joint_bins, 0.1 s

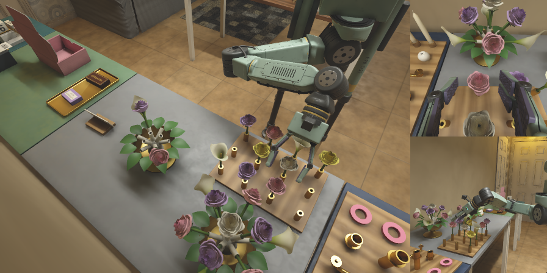R joints 74 82 -72 136 -132 94 69, 727 -103 172, 73 -23 -64, -29 -96 0, 72. Torso joints 574. Base. Camera 1098 -185 737, -57 -22 -79, -32 95 -3

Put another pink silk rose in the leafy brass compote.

129 127 126 128 126 127 128 152 128 128 128 128
